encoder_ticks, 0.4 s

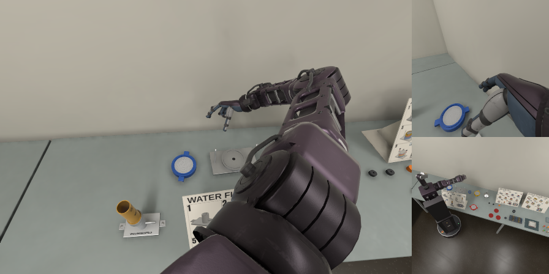R joints 22 81 -69 59 7 49 117, 376 -481 1078, 12 68 -73, 98 -18 0, 78, tips 12 -6 105, 20 84 106, 5 84 105, -8 34 55, -18 34 49. Torso joints 930. Base. Head -52 53. Camera 97 -61 1643, 38 -47 -80, -78 -62 0
2296,2968,1261,2715,2128,2607,3375,78,12,-6,105,20,84,106,5,84,105,-8,34,55,-18,34,49,930,0,0,2048,1461,2648

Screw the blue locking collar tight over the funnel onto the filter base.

2295,2971,1262,2721,2129,2603,3374,77,12,-6,105,20,84,105,5,84,105,-8,34,56,-18,34,49,930,-84,-86,2048,1461,2648
